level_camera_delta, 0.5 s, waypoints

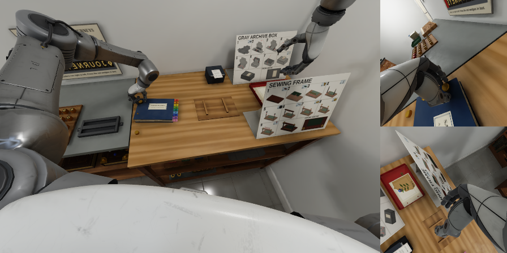R 369 276 488, -27 76 59, 46 64 -62, 60, tips 12 13 134, 25 88 135, 7 89 136, -11 89 131. L -307 578 556, 0 100 0, 99 0 11, 30, tips 15 -28 134, 26 -74 135, 6 -74 135, -11 -44 71. Base. Head 9 57. Camera 1511, 0 84 54, 100 0 0

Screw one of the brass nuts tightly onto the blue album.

R500500500500500500499t500500500i500500500m500500500r500500500 L499492503500381499503t500501500i500498501m500499500r500500500 B500500500
